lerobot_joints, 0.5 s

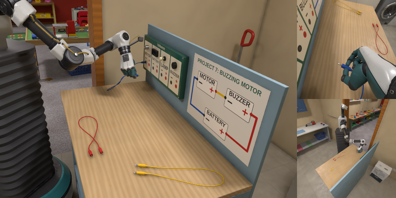R joints 17 38 80 5 -111 147, 381 -597 957, 32 -23 -92, -87 -45 -19, 1, tips 18 35 106, 19 57 107, 7 45 64, -10 43 56, -22 42 51. Torso joints 445. Base. Camera -727 -1211 1464, 81 38 -45, 45 -89 5
{"j1.pos": 17.3, "j2.pos": 37.8, "j3.pos": 80.4, "j4.pos": 5.3, "j5.pos": -110.8, "j6.pos": 147.0, "grip.pos": 1, "thumb_x.pos": 17.9, "thumb_y.pos": 34.5, "thumb_z.pos": 105.6, "index_x.pos": 18.6, "index_y.pos": 56.7, "index_z.pos": 107.4, "middle_x.pos": 6.7, "middle_y.pos": 44.8, "middle_z.pos": 63.7, "ring_x.pos": -10.3, "ring_y.pos": 42.6, "ring_z.pos": 56.3, "little_x.pos": -21.7, "little_y.pos": 41.6, "little_z.pos": 51.3, "t1.pos": 445.3, "forward.pos": 0.0, "left.pos": 0.0, "turn_left.pos": 0.0}

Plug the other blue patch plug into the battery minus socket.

{"j1.pos": 17.2, "j2.pos": 38.0, "j3.pos": 79.9, "j4.pos": 5.6, "j5.pos": -110.4, "j6.pos": 146.9, "grip.pos": 0, "thumb_x.pos": 17.9, "thumb_y.pos": 35.5, "thumb_z.pos": 104.7, "index_x.pos": 19.2, "index_y.pos": 53.4, "index_z.pos": 105.5, "middle_x.pos": 6.7, "middle_y.pos": 44.6, "middle_z.pos": 62.9, "ring_x.pos": -10.5, "ring_y.pos": 42.9, "ring_z.pos": 56.2, "little_x.pos": -21.0, "little_y.pos": 40.8, "little_z.pos": 51.9, "t1.pos": 445.3, "forward.pos": -0.4, "left.pos": -0.3, "turn_left.pos": 0.3}
